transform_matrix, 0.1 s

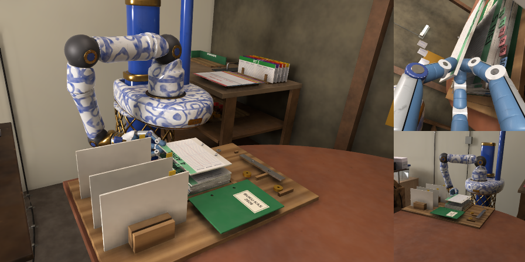R 281 -123 87, 78 62 7, 4 6 -100, 0, tips 0 -11 146, 6 3 145, -4 4 145. Base. Camera 1071 -516 524, -77 51 -39, 53 84 6
matrix: 0.627 0.036 0.778 0.281 -0.779 0.065 0.624 -0.123 -0.028 -0.997 0.069 0.087; gripper: 0.000; thumb: 0.000 -0.011 0.146; index: 0.006 0.003 0.145; middle: -0.004 0.004 0.145
base: 0.000 0.000 0.000

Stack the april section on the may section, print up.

matrix: 0.627 0.024 0.779 0.281 -0.779 0.014 0.627 -0.122 0.004 -1.000 0.028 0.088; gripper: 0.027; thumb: 0.000 0.012 0.130; index: -0.022 -0.013 0.121; middle: 0.023 -0.013 0.121
